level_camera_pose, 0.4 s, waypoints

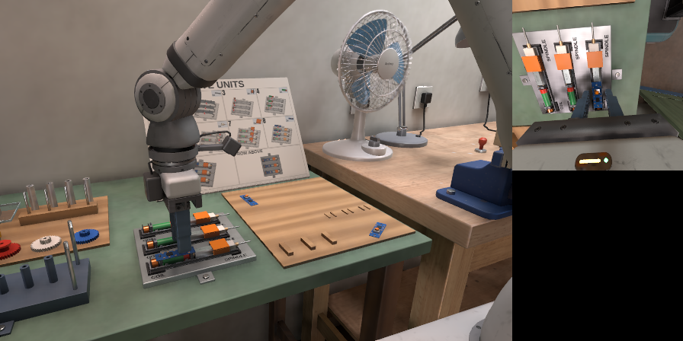R -119 278 468, 0 100 0, 42 0 -91, 29. Camera 1172, 0 33 94, 100 0 0
R470569367500600500542500409029

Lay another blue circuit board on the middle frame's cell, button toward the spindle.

R509569379500600500563500422026
